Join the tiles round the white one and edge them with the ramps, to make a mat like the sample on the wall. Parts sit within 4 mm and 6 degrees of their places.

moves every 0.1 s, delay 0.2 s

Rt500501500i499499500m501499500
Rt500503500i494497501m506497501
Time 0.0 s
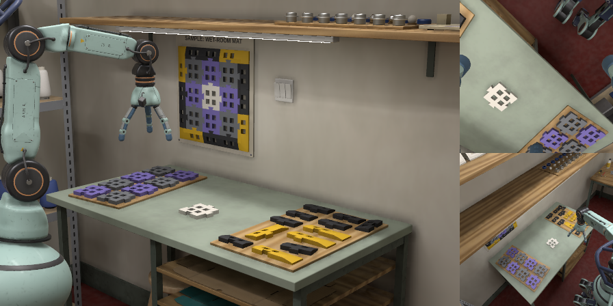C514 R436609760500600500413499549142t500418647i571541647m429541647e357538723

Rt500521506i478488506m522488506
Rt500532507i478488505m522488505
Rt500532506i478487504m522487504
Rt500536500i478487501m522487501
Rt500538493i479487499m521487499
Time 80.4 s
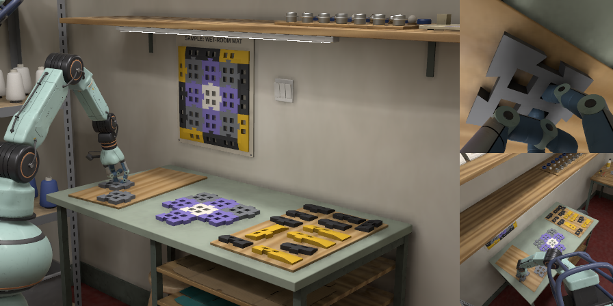C514 R389685892512598517559479578023t500528603i513507648m486508649e360566819

Ri488496495
Ri487497493
Ri487498493
Ri488499493
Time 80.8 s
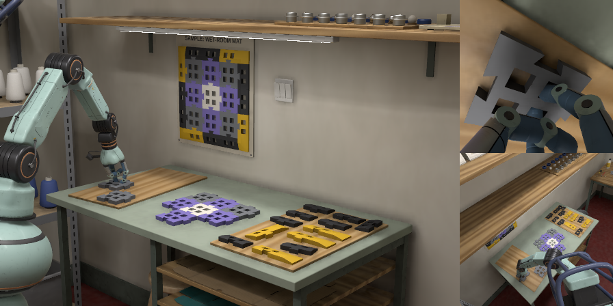C514 R389685892512598517559479578022t500528603i511505647m485506649e360566819

hold
hold
R500496500
R501490500
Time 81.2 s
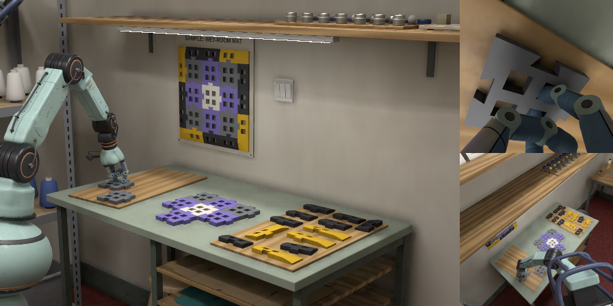C514 R389685892513598516559479578021t500528603i510504646m484506649e360566819

R502485498
R504482494
R510483486500501500500
R516484477499502500500
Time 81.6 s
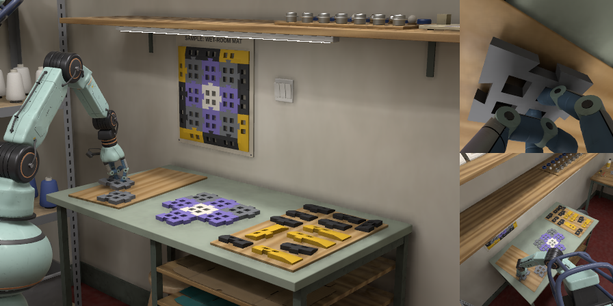C514 R390681891513598517559479578021t500528603i508505645m483506650e359563816

R522487468499503500500
R526489462499503501500
R528491460499503501500
R528493459499503500500
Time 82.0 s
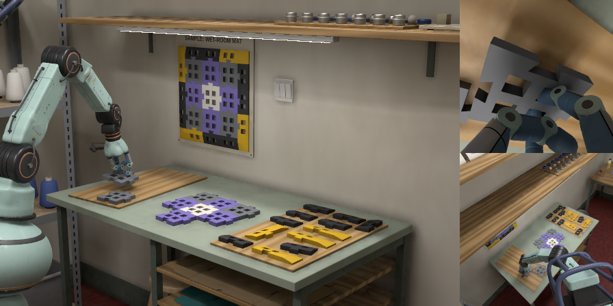C514 R397674879513598516561480576021t500528603i508505645m483506650e361557807

R528496459499503500500
R528498459499503500500
R529499459499504500500
R529499459499504500500
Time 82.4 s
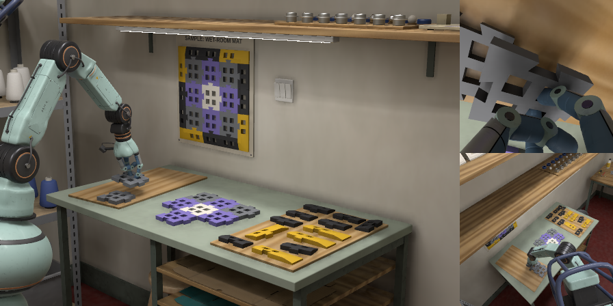C514 R410672861512598515565481574021t500528603i508505645m483506650e363552798

R528501459499503500500
R529503459499503500500
R528504459499503500500
R528505460499503500500
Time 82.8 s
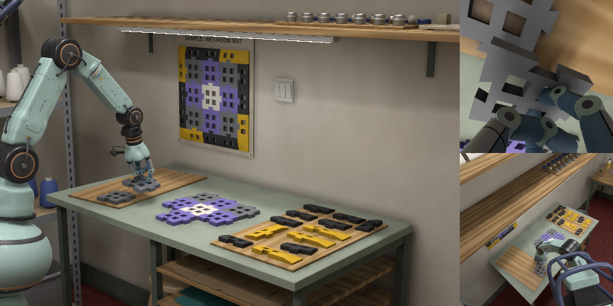C514 R423672843513598514569482570021t500528603i508505645m483506650e367551792

R528507460499503500500
R527509461498503500500
R523509467498503500500
R518509475499502500500
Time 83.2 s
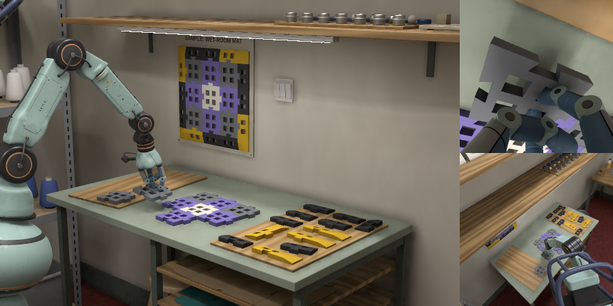C514 R435675825512598512572482567021t500528603i508505645m483506650e372552788

R512509483
R507508490500501500500
hold
R500501499
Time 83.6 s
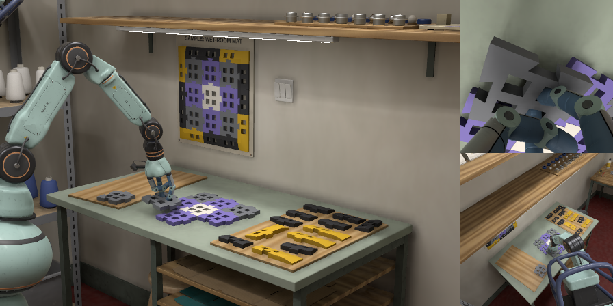C514 R442679815512599511573483566021t500528603i508505645m483506650e377554787

hold
hold
R497501501498501498500
R495502503496502496500
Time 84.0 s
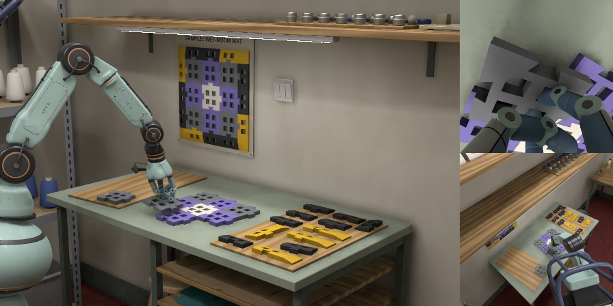C514 R442680814512599511574483565021t500528603i508505645m483506650e378555787

R493503506495503495500
R492504506494504494500
R493504505494503495500
R495502504496502496500
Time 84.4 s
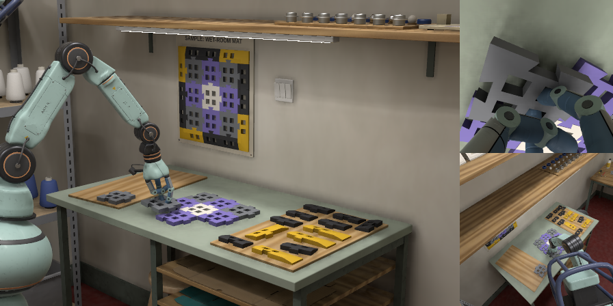C514 R440681816520598503576483563021t500528603i508505645m483506650e375554789

R496502503497501497500
R498501502498501498500
R499503501
R500506500
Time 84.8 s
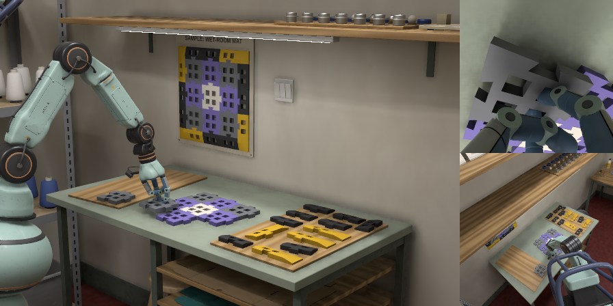C514 R438682817525597497576483563021t500528603i508505645m483506650e374554791

R500507500
R500507500
R500506500
R500505500
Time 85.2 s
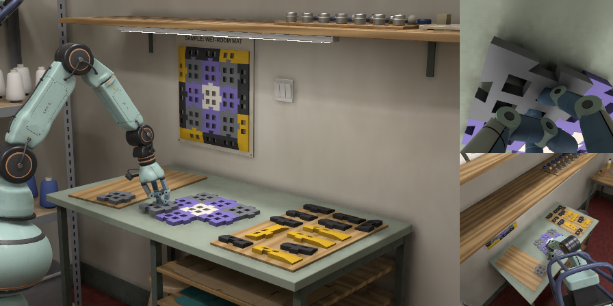C514 R438685817525597497576483562021t500528603i508505645m483506650e375556792

R500504500
hold
hold
hold
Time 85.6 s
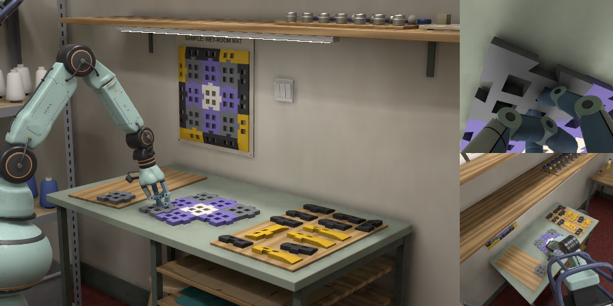C514 R438687817525597497576483562021t500528603i508505645m483506650e376556793

Ri508505499m494503500
Rm491505500
Ri508505499m489506500
Ri506503501m496504500
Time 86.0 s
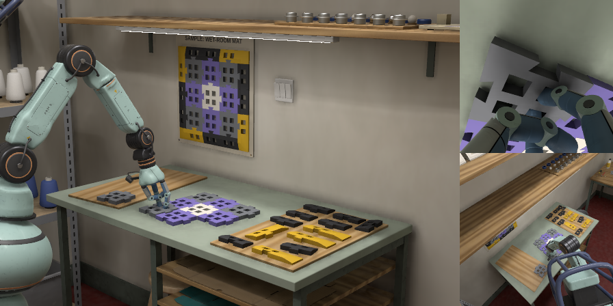C514 R438687817525597497576483562027t500528603i512507644m479508650e376556793

R500501500i503501503m502501499
Ri500498503m507498498
Ri496495502m505498499
Ri496494502m502499500
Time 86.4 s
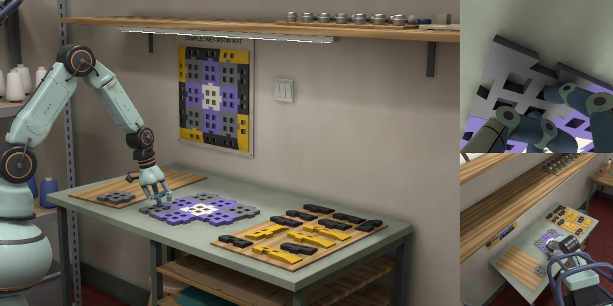C514 R438687817525597497576482562031t500528603i514509645m477511649e376556793

Ri498495501
Ri501498501
Ri504502500
Ri508506499
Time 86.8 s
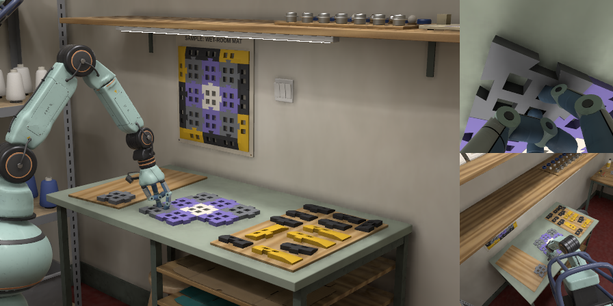C514 R438687817525597497576483562026t500528603i511505646m479510649e377557793

R500499500i507507499
R500495500i507507499
R500490500i507507500
R498485501i501501500m500500499
R494481504501499501500i497497501m500501498
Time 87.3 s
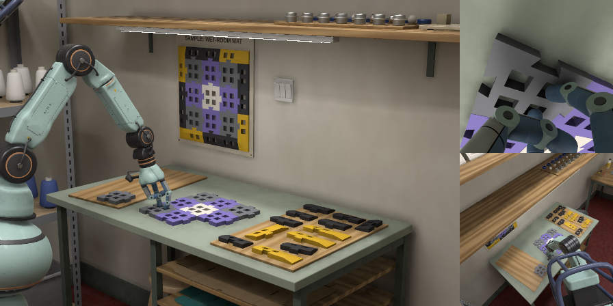C514 R438685817525597497576482562033t500528603i518512645m479510649e375555792

R486479510502497501500i495495501
R478480516502495501500m499502499
R469482522503493502500i497497501
R462485527504492503500
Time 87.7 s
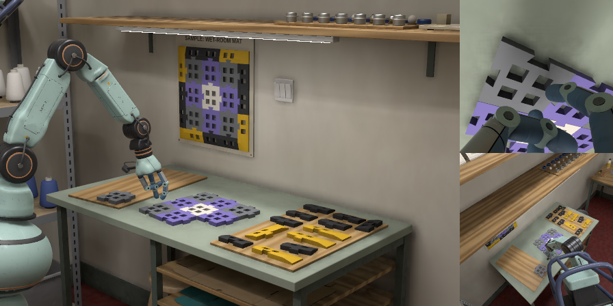C514 R433676821524597500574482565031t500528603i515509646m479511647e368550789

R458490530504492503500
R457495532504492503500
R457500532504492504500
R459503531504492504500
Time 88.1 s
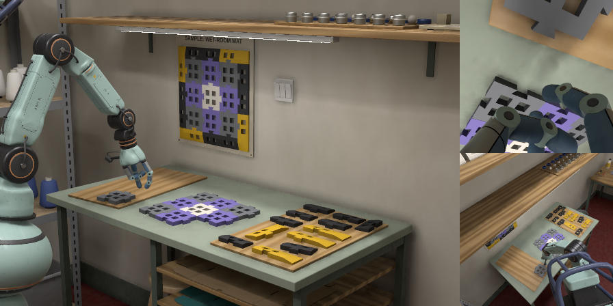C514 R415671834520598508566480573030t500528603i514508647m478512647e359546787

R465506526504494503500
R472508520503495503500
R481510513502496503500
R490510508501497502500
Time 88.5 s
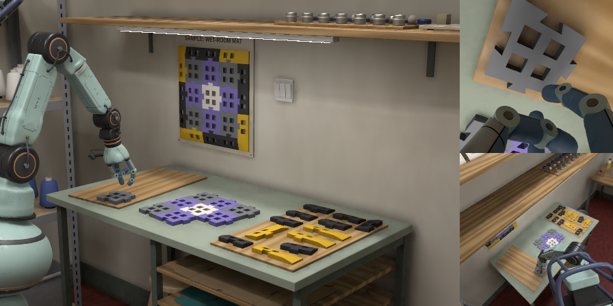C514 R399673846515598515559479578030t500528603i514508647m478512647e356546790

R496506504
R499502501501500500500
hold
hold
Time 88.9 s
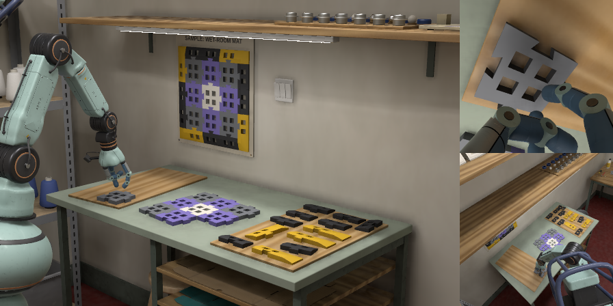C514 R397676848513598516558479579030t500528603i514508647m478512647e357547792

R500500500i503502500m505497500
hold
hold
hold
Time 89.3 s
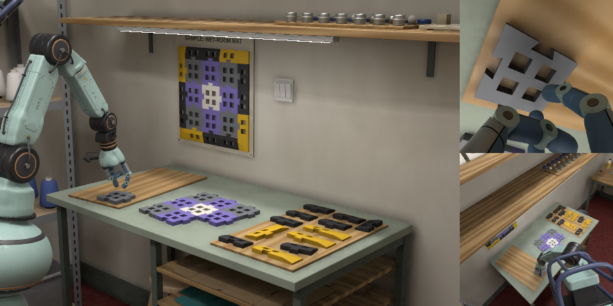C514 R397676848513598517558479579029t500528603i515509647m481510647e357547792

hold
hold
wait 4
R500505499
R499511499
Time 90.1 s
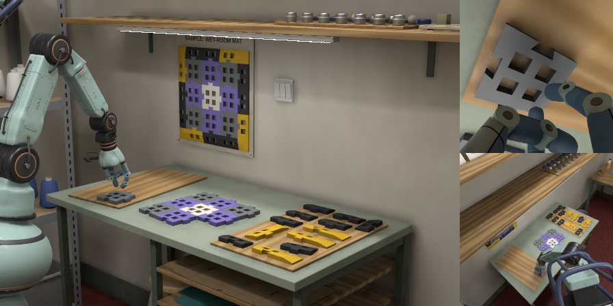C514 R397676848513598517558479579028t500528603i517509647m483509647e357547792

R500512500500501501500
R500510500
R500510500
R500511500
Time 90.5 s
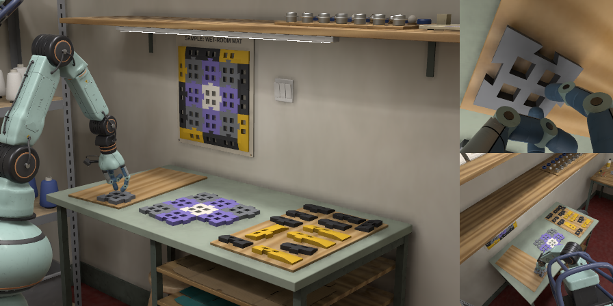C514 R396680848512598516559480578028t500528603i517509647m483509647e359549794

R500510500
R500507500
R500503500
hold
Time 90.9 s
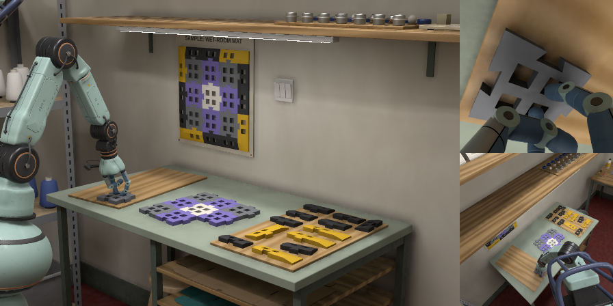C514 R396685848512598516559480578028t500528603i517509647m483509647e361551797

hold
Ri494497500m507497500
hold
Ri494497500
Ri492495498m505497498
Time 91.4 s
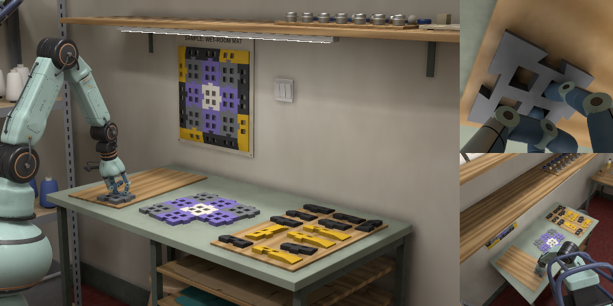C514 R396685848512598516559479578025t500528603i515508647m486508647e361551797

Ri489494497m507496497
Ri486493495m510495496
Ri485494493m513496494
Ri485496491m516497492
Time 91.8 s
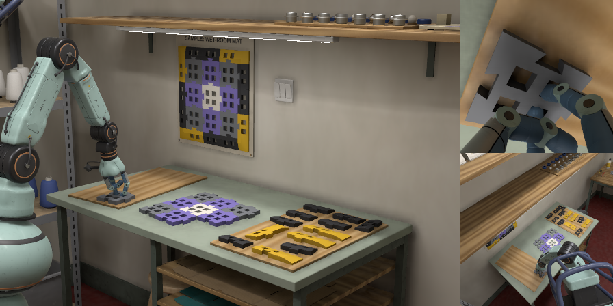C514 R396685848512598517559479578022t500528603i512505648m486505648e361551797

Ri486499493m519499491
hold
hold
hold
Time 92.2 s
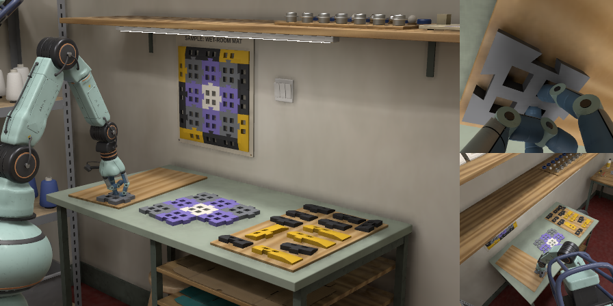C514 R396685848512598516559479578020t500528603i512504647m487504647e361551797

R500496500
R500491499
R502485498
R505483496
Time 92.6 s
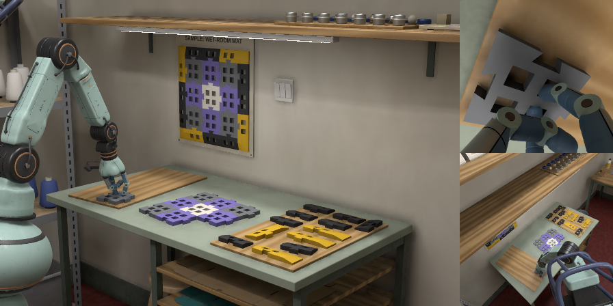C514 R396684848512598516559479578020t500528603i512504648m488505647e360550796

R513483490500501500500
R521485482499502500500
R529487475499503500500
R535489471499503500500
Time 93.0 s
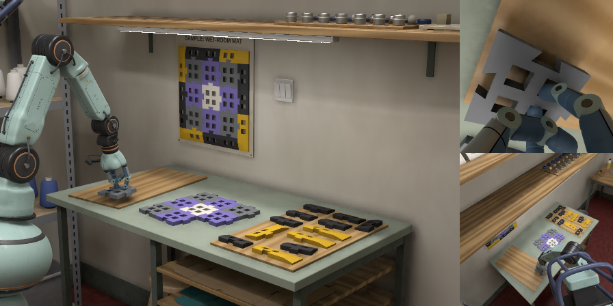C514 R400677844512598516560480578020t500528603i512504648m488505647e358547790

R538492469499503500500
R538494468499503500500
R538496468499504500500
R537498468499504500500
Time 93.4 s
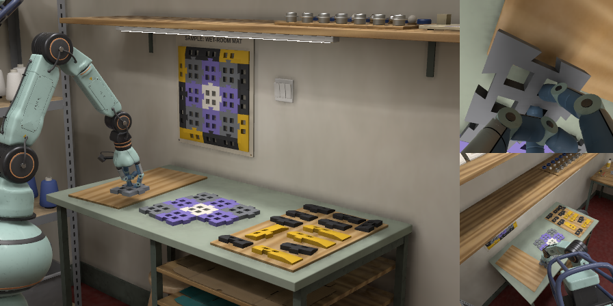C514 R416672832512598515563480575020t500528603i512504648m488505647e361547786

R537499469499503500500
R538500469499503500500
R538501468499503500500
R537503468499503500500
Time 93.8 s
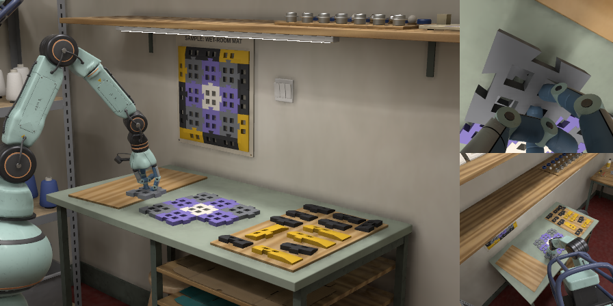C514 R432671818512598514567481572021t500528603i512504648m488505647e369549783

R537504468499504500500
R538505469499504500500
R537507470499503500500
R535509470499503500500
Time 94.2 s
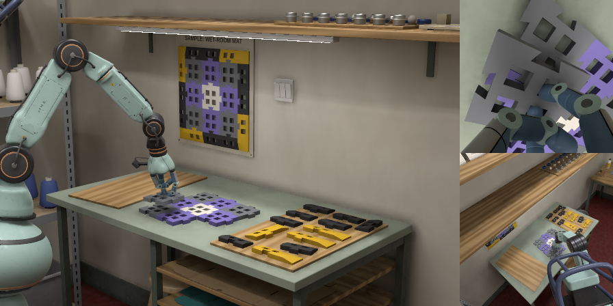C514 R449673803512598513571482569020t500528603i512504648m488505647e379554781

R530510474499503499500
R524510480499502499500
R516508488499501500500
R509507493500501500500
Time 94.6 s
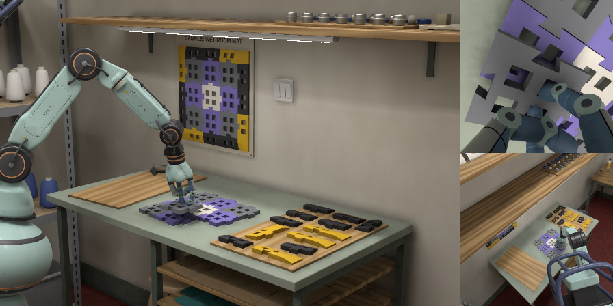C514 R463677791512599512573483566021t500528603i512504648m488505647e389560778

R504504497
R501501499
hold
hold
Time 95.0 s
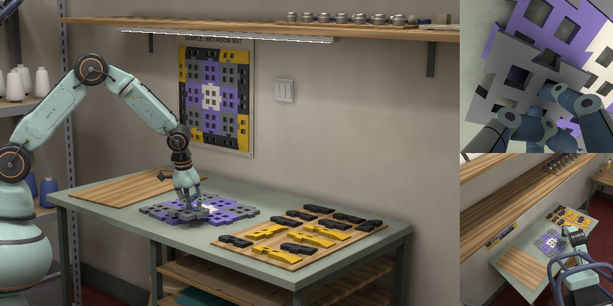C514 R467680788512599511574483565020t500528603i512504648m488505647e392562777

R504501492500501500500
R508503484501502500500
R510503481501503501500
R510503482501503501500
R507502487
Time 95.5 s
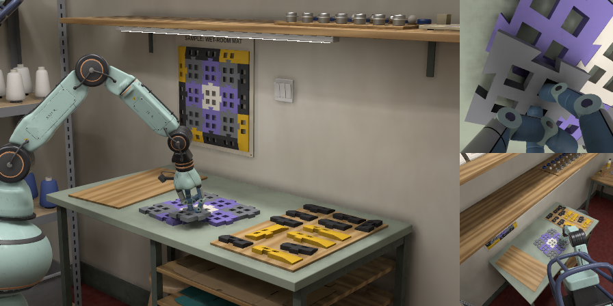C514 R469681783512598512576483563021t500528603i512504648m488505647e394564775

R504502492501501500500
R502503497
R500506499
R500507500
